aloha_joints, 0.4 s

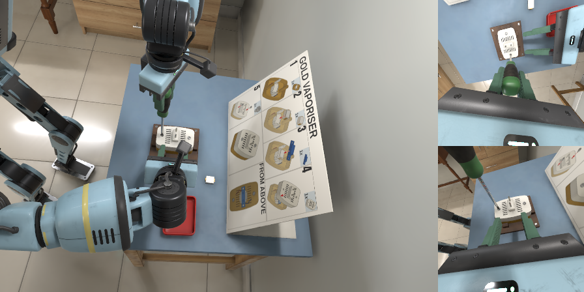R joints 93 10 -70 51 -64 75 -84, 567 43 94, -30 76 -57, 93 37 -1, 42. L joints 115 25 -79 94 89 -100 -114, 514 90 219, 0 -1 -100, -5 -100 1, 29. Torso joints 397. Camera 689 -266 758, -3 49 -87, 91 38 18
[2.009, 0.430, -1.372, 1.648, 1.550, -1.749, -1.983, 0.26, 1.620, 0.170, -1.217, 0.884, -1.113, 1.307, -1.460, 0.38, 0.397]

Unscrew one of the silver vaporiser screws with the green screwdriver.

[1.991, 0.435, -1.364, 1.654, 1.536, -1.751, -1.027, 0.00, 1.619, 0.166, -1.217, 0.875, -1.112, 1.309, -1.465, 0.38, 0.398]
